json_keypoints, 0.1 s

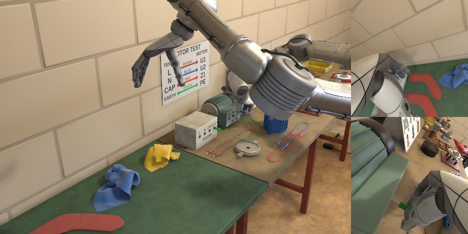R 672 -357 59, 14 6 -99, -21 -97 -8, 0, tips 18 41 121, 19 61 122, 7 48 68, -11 47 60. L 611 453 512, 0 0 -100, -89 -46 0, 104, tips 9 10 133, 25 -112 135, 6 -113 135, -11 -113 131. Camera 64 1250 833, 48 -77 -41, -85 -52 -2
{"right": {"points": [655.0, -364.0, 177.5, 674.0, -347.6, 59.7, 669.8, -367.1, 58.0], "thumb": [18.2, 41.3, 121.1], "index": [19.2, 61.1, 121.9], "middle": [7.2, 48.4, 67.7], "ring": [-10.9, 47.0, 60.1]}, "left": {"points": [611.2, 453.0, 631.8, 556.4, 424.6, 511.7, 666.2, 481.5, 511.9], "thumb": [8.8, 9.9, 133.1], "index": [24.9, -112.5, 134.8], "middle": [6.5, -112.6, 135.3], "ring": [-11.4, -113.2, 131.3]}}

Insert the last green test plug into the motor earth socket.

{"right": {"points": [660.4, -364.6, 177.6, 679.6, -348.2, 59.9, 675.4, -367.7, 58.2], "thumb": [20.3, 71.3, 104.1], "index": [26.2, 32.2, 101.0], "middle": [7.3, 48.1, 68.4], "ring": [-10.9, 47.1, 60.1]}, "left": {"points": [611.1, 453.0, 631.9, 556.3, 424.6, 511.8, 666.2, 481.5, 512.0]}}
